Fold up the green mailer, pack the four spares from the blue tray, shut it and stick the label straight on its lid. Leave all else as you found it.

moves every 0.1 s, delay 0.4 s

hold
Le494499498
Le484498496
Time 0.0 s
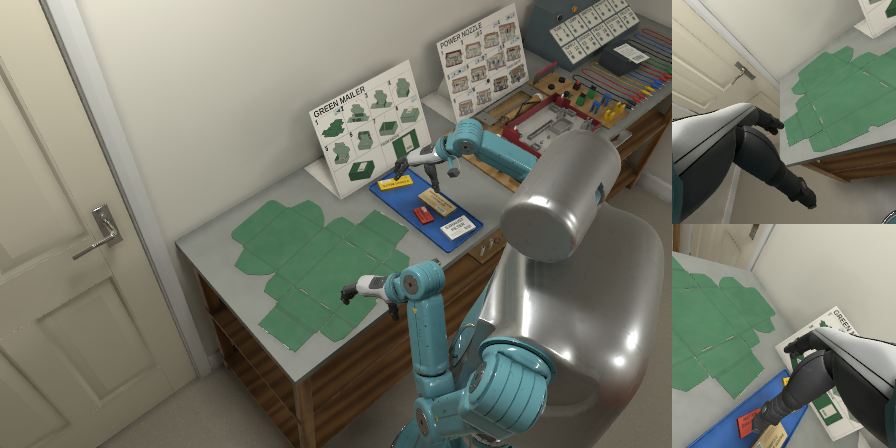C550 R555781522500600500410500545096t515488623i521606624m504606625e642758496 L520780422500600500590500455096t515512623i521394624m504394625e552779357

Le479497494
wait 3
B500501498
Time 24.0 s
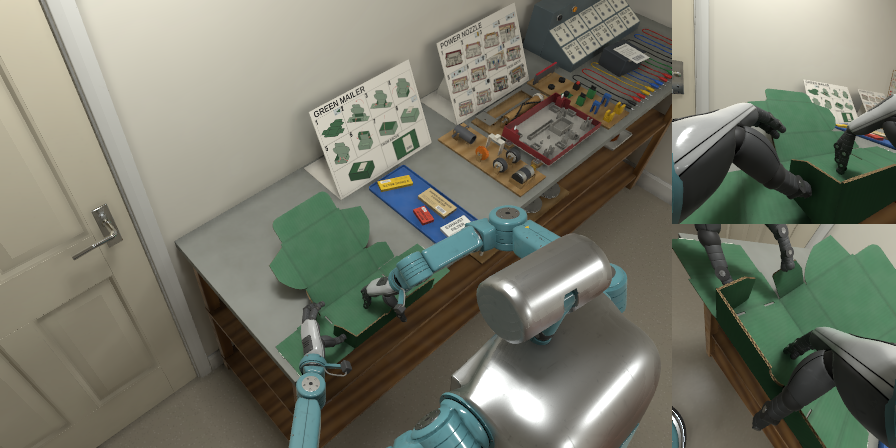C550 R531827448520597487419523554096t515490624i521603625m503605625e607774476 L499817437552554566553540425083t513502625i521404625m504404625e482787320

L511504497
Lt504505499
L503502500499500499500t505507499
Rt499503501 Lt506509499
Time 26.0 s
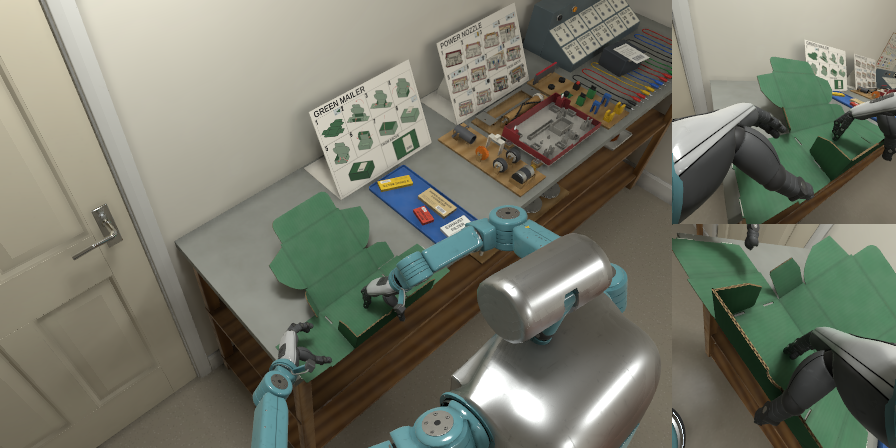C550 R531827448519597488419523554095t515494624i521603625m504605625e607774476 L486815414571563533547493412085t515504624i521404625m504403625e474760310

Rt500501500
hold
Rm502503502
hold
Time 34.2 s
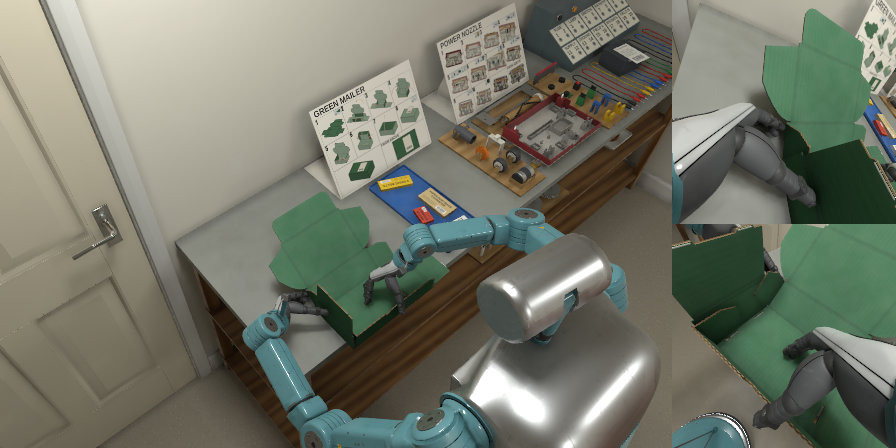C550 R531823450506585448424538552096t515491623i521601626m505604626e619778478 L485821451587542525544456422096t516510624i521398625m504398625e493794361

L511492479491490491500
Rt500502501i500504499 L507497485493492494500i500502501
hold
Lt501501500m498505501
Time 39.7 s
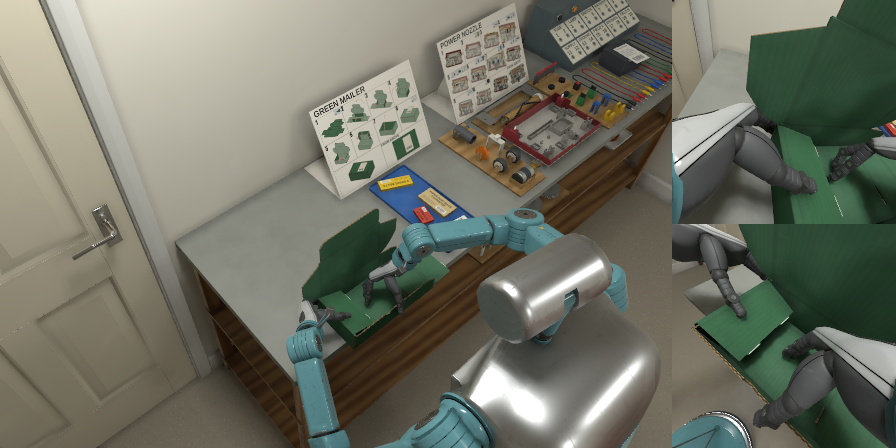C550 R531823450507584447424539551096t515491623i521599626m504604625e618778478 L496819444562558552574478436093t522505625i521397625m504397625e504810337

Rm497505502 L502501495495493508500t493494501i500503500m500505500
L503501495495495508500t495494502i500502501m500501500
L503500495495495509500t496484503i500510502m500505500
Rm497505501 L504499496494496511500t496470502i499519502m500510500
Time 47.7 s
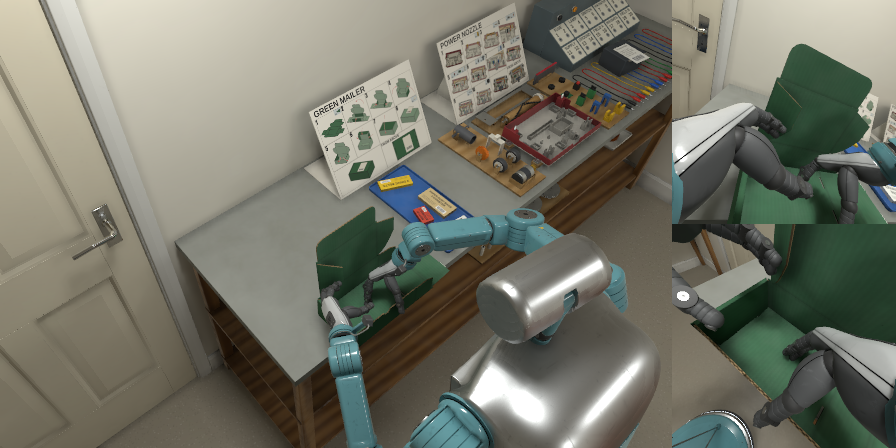C550 R531824450508584446423540550094t515492624i521600626m504601625e618778478 L510800446548543576585500447085t515503624i521405626m504402625e525819339

Rm494507500 L507498479494506501500e482496483
R506514499t498503500i500503499m494509500 L512497462489510502500e475494475
R509509499t498502500i500504499m494511500 L515496457484513502500i500498500e469489478
R513504500 L515496464481515502500t500498500i500501500m500502500e465485491
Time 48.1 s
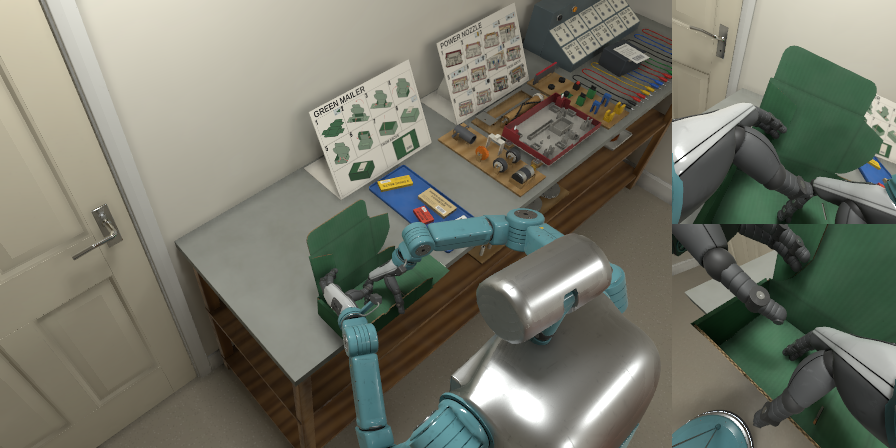C550 R531824450507584446423539550093t515492624i521600626m504601626e618778478 L509800453538544581590500457084t515503624i522405626m504404625e523818343

R518501506497503497500t499499500m493509499 L511499484479516504500t500494501i500505501
R523499514497507500500t501498500i500499500m493504499 L508504505476516505500t500486501i500511501m500505500
R532499525495516507500t502497500m495501499 L509509523474515507500t500498500i500502500m500502500
R538499533494523512500i500499500m497498499 L511514531473514508500t500497500i500502500m500502500
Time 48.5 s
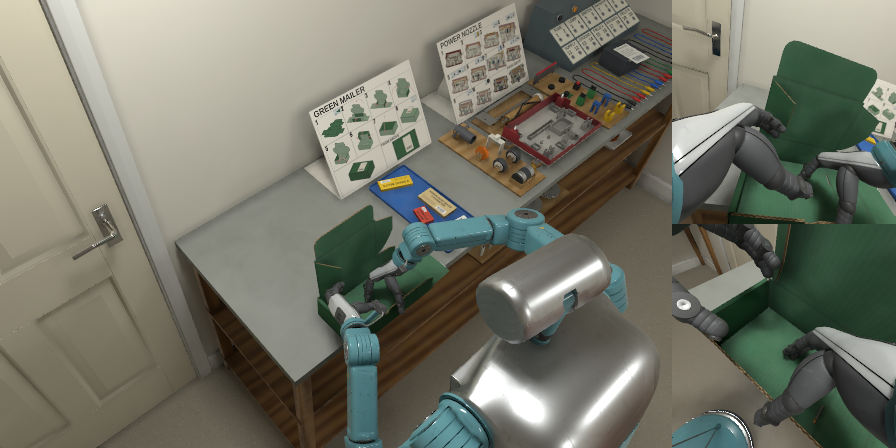C550 R532823450508584446423540550094t514494624i521602625m505605626e620778479 L514799438547558566584493446086t515503624i521403625m504403625e511814335

R529499524496517510500m499496500e552497499 L510520531474513509500t500486500i500509500m500507500
R512499509498507504500m505495500 L506528527477513508500t501472497i500518499m500511499e494472544
Rm506495500 L501540522481512505500t501473497i500518499m500511499e494477528
Rm505496500 L498548518486510503500t500513499i500491499m500497500e494482517
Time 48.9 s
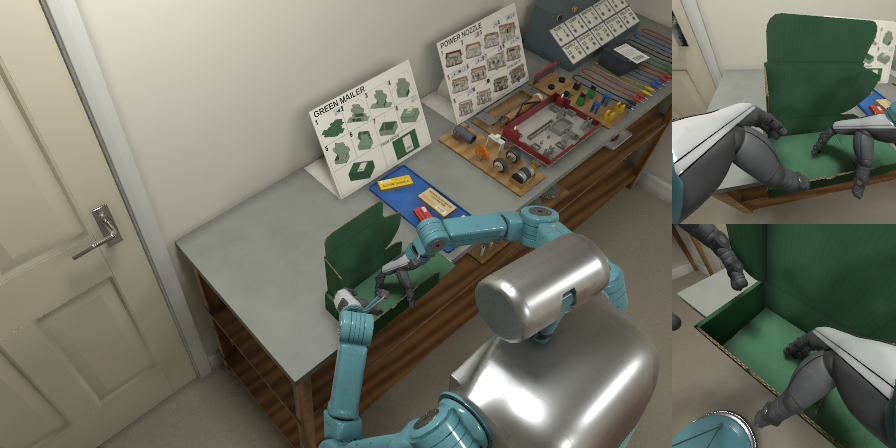C550 R542822457493581442429537560096t515492624i521602625m498610625e640779480 L518802440553579532572479434072t515495625i521410626m504407625e501804356

L499542511492506502500e498493507
L499531504t499524501i500485500e501502498
L500520500
L500515499
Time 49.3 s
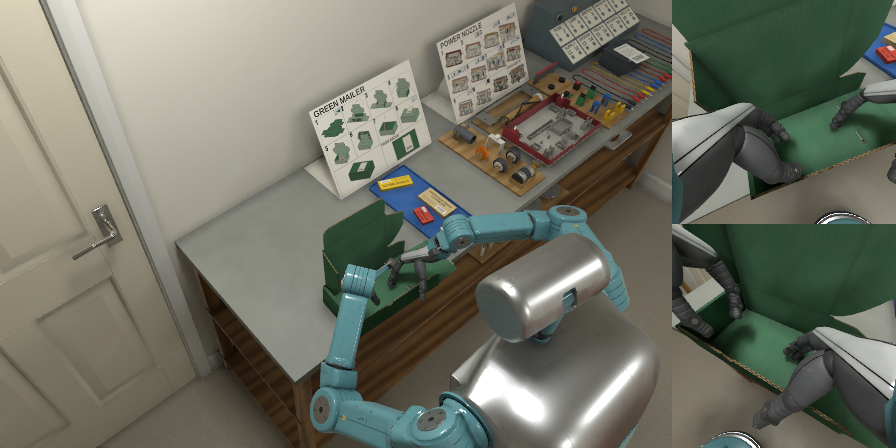C550 R547821462482579441434534567096t515491624i521602625m503604625e645778480 L520816450547588495562463431034t516471623i521426625m504417624e499794370

Lm499495502
L502512498m499492502
Li500497500m499490503
Lm499488503
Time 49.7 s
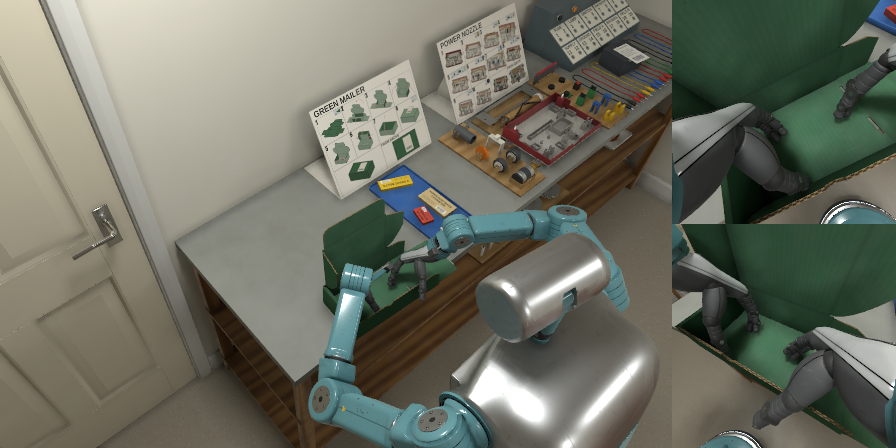C550 R547821461482579441434534566096t515491624i521602625m504603625e645778480 L520826452545589490560462430069t515496624i521410625m505414623e499794370

Li500496500m499487503
Li500495500m499486503
Lm498484503
R499501502 L502512497i501495500m498483503
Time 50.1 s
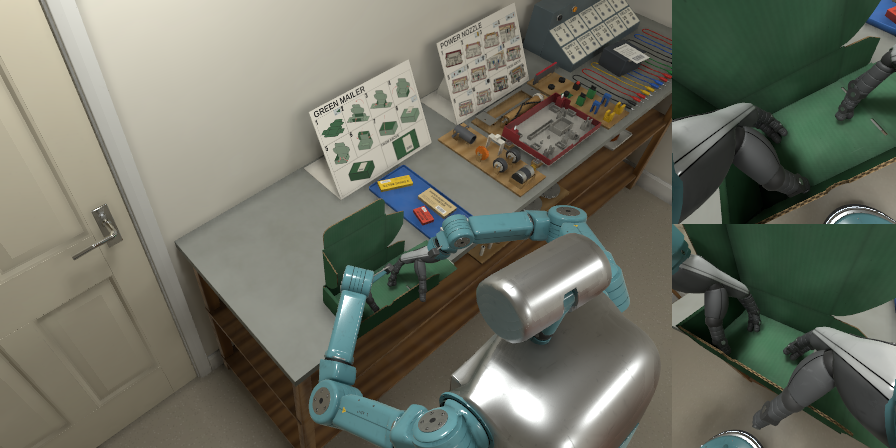C550 R547821461482579441434534566096t515491624i521602625m504603625e645778480 L519826452544590492561464430068t515497624i521412625m505416623e499794369

Li501495500m498482503
Li501495500m499481503
Lm499479502
Lm499478502
Li500497499m499477501
Re500507497 Lm498476501
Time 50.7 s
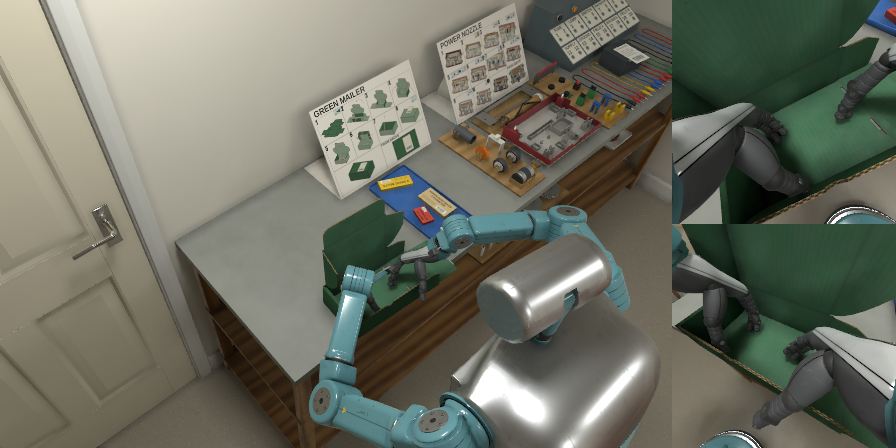C550 R547821461482579441434534566096t515491624i521602625m504603625e645778480 L520826452543590492561464430071t515497624i522408626m504415624e499794369

Re500517492 Li499498499m498475501
R498501501e499525487 Lm498474501
Re497529484 Li499501500m498473501
Re496530482 Li500502500m499473500
R499501501500500500500e494529480 Li500503501m499472500
Re492528478 Lm499471499
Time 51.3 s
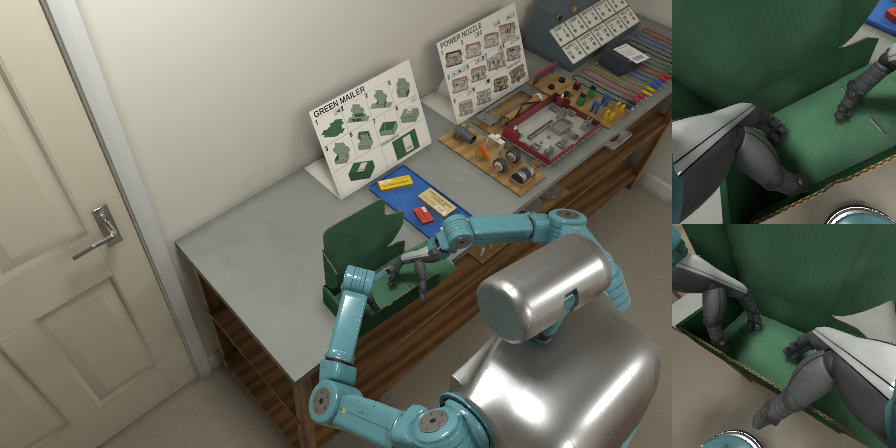C550 R547821461482579441434534566096t515491624i521602625m504603625e645784477 L520826452543590492561464430072t515497624i521406625m504415625e499794369

Re490528476
Re487528475 Li500501500m498470499
R499502502e487523478
Re492512487 Lm498469499
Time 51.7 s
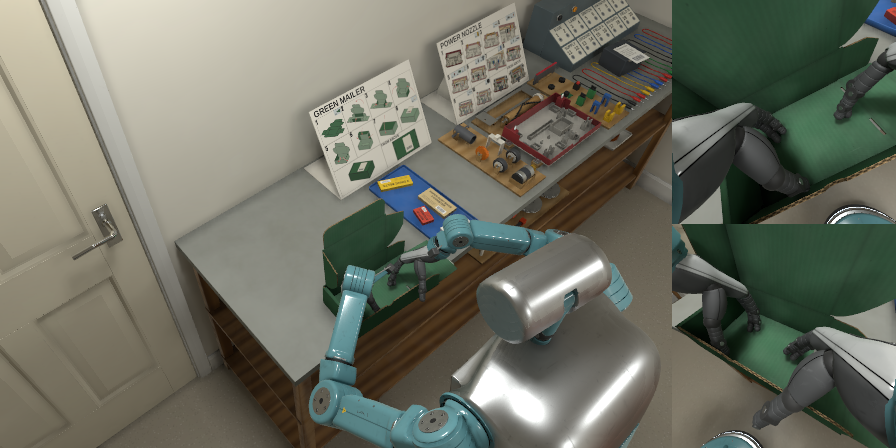C550 R547821461482579441433534566096t515491624i521602625m504603625e642796469 L520826452543590492561464430071t515497624i521408625m504414625e499794369

R499501501 Lm498469498
Lm498468498
hold
hold
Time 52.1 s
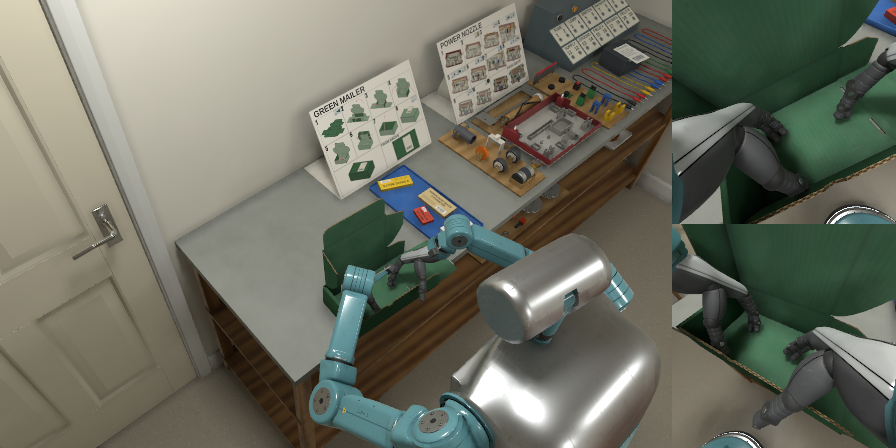C550 R547822461481579441433534566096t515491624i521602625m504603625e638805460 L520826452543590492561464430070t515497624i521410626m504414625e499794370

R513502512499503502500t500503501i500498501m501499501 Lt501501500m499467497
R527504523499507504500t500505501i500496501m501496501
R536506529498510507500t500507501m500497500 Lm499466497
R535505529498511508500t500516502i500490502m500494500
R522504524499511509500t500503500i500498500m500497500 Lm499466497
